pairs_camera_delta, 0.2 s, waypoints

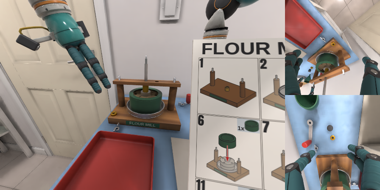R 215 -22 346, 2 91 41, -15 41 -90, 84, tips 0 -54 146, 12 47 147, -12 47 147. L -140 -45 278, 25 80 55, -59 -33 74, 126, tips 0 85 140, 12 -84 140, -12 -84 140. Base. Head -14 24. Camera 1066, 0 -91 -41

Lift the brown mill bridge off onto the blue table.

R: position x=-41 y=-44 z=-13 rotation rx=-0.2 ry=+0.0 rz=-0.1 grip=-22 thumb thumb_x=+0 thumb_y=+13 thumb_z=+0 index index_x=+0 index_y=-11 index_z=+0 middle middle_x=+0 middle_y=-11 middle_z=+0 | L: position x=-12 y=-33 z=-26 rotation rx=+3.8 ry=+2.3 rz=-5.4 thumb thumb_x=+0 thumb_y=-8 thumb_z=+4 index index_x=+0 index_y=+3 index_z=+2 middle middle_x=+0 middle_y=+4 middle_z=+3 | base forward=+0 left=+0 turn_left=+0.0 | head pan=+0.6 tilt=+0.0
